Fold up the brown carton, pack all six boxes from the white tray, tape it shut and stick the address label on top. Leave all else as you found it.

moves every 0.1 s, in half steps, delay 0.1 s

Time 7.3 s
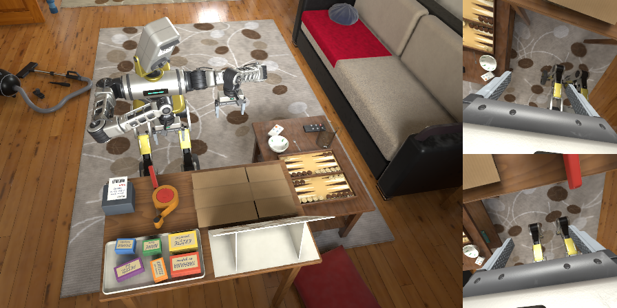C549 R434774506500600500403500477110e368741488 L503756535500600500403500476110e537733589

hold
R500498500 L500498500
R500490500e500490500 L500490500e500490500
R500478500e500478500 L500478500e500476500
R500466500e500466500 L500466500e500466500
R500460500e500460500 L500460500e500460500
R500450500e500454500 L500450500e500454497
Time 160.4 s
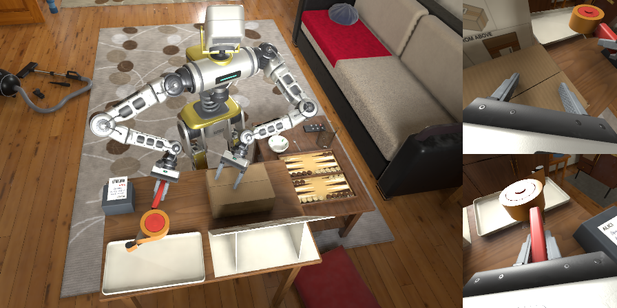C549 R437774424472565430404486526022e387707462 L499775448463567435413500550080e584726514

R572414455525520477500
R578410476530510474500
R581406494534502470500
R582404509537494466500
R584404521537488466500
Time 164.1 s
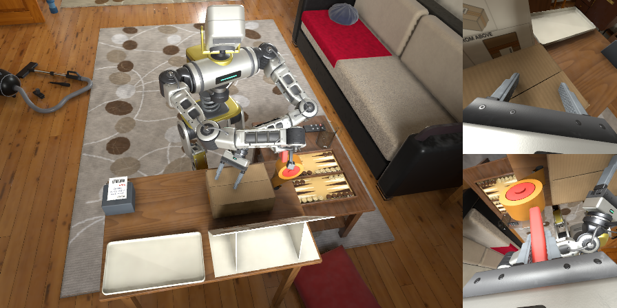C549 R552732462500585553403513480022e483700445 L500775448463567435413500550080e584726514

R469498492e474502483
R479482493
R487466494
R491458495
R489458494499502510500
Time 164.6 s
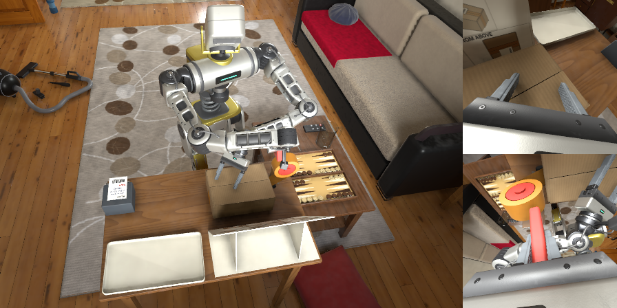C549 R549726461504584555404517480022e478699442 L500775448463566435413500550080e584726514

R487466494499502508500
R483474494499500506500e495472495
R475484493499500504500e477476489
R469494492500502500500e466490483
R463498489500502500500
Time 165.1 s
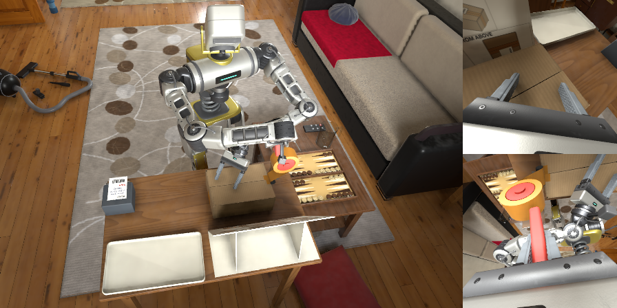C549 R545720461507583555404521480022e472695439 L500775448463566435413500550080e584726514

R463502489500500502500 L501514504
R463506491499500504500 L501498510
R465506491500500500500 L501482520504498499469e506482497
R463506491500500498500 L500474544
R463506493502500498500 L503484571500500498460
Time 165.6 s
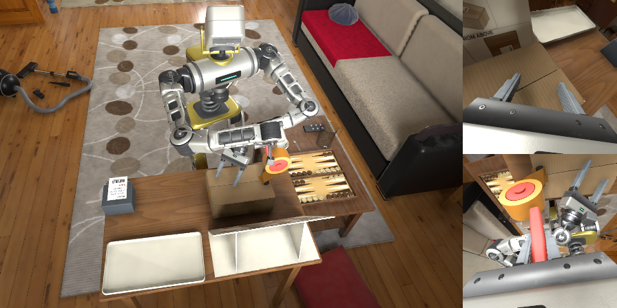C549 R535719458509583555405524480022e462697436 L500772454464568436413500549049e586724515

R459508493502500496500 L509498570500500500481
R451508490503500494500 L511508552
R435510486503500490500 L509520527
R419512484504500486500 L503528510
R406514480504500484500 L500526500
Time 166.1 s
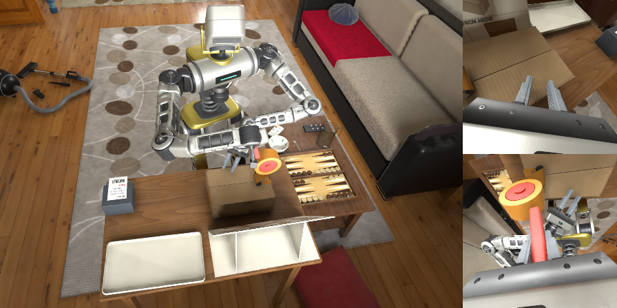C549 R518721455520580557409536481022e443702434 L502775465464567436413500549030e590729522

R398516479504500482500 L498520500
R396518478504500482500 L502520500
R404518480504500484500
R441512486503500492500
R479508493
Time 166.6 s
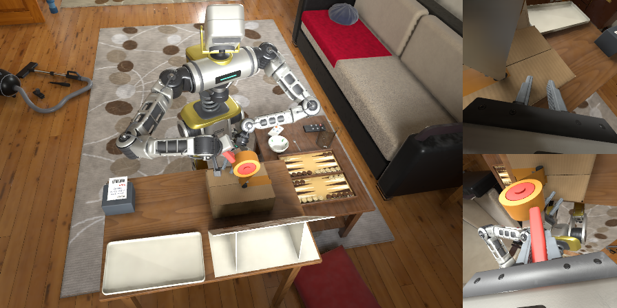C549 R496723451532574559416551483022e415707440 L501775465463566435413500549030e590730523

hold
hold
R451514488503498492500
R402526477507498481500e396490555
R374532474507500475500
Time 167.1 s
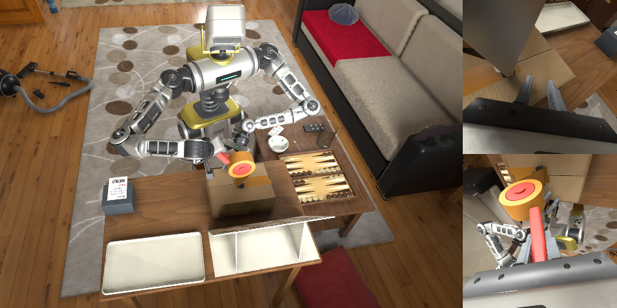C549 R486725449538569562421559483022e403706446 L501775465463566435413500549030e590730523

R374534474505500476500
R380536474505500478500
R382536475505500478500
R388536475503500480500
R400534477502500484500
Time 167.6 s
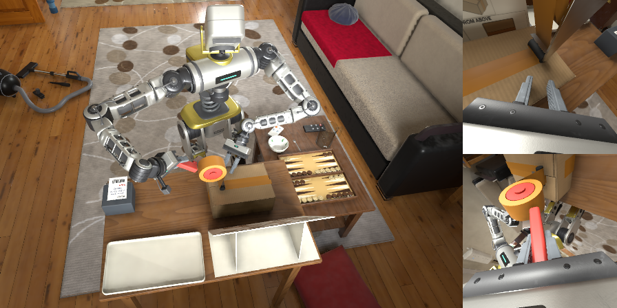C549 R452735442556552565441580487022e383696465 L501775465463566435413500549030e590730523

R422526482502498488500
R441518486501498494500
R461512491
R472512494499500504500
R492510497
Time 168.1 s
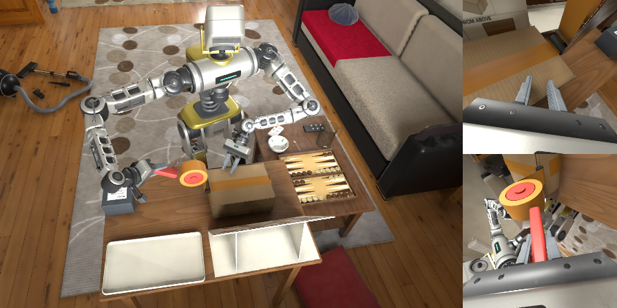C549 R439739439557550565443581487022e381693467 L501775465463566435413500549030e590730523

R506512499
R516510500
R520508503
R516516502501500494500
R512526502
